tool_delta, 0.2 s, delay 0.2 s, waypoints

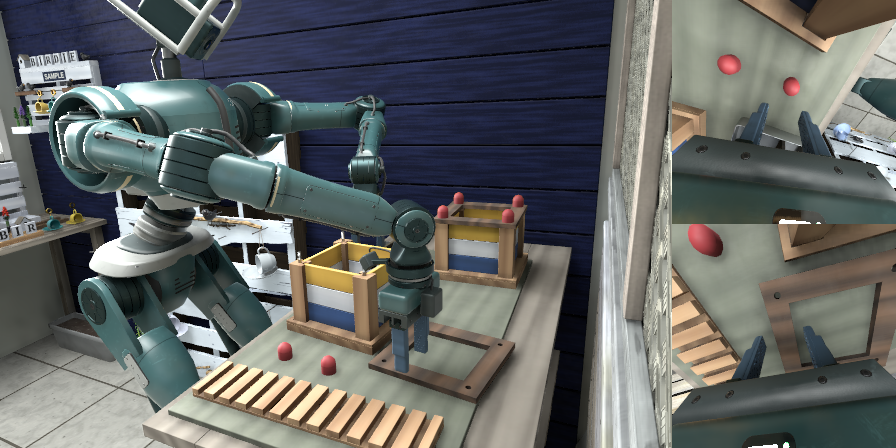R 93 401 674, 0 100 1, 58 -1 81, 54. L 54 386 1073, 0 100 0, -93 0 37, 43. Base. Camera 451, -2 27 96, 100 6 0

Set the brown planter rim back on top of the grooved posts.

R501500505500500500500 L500500500500500501500 B500500500
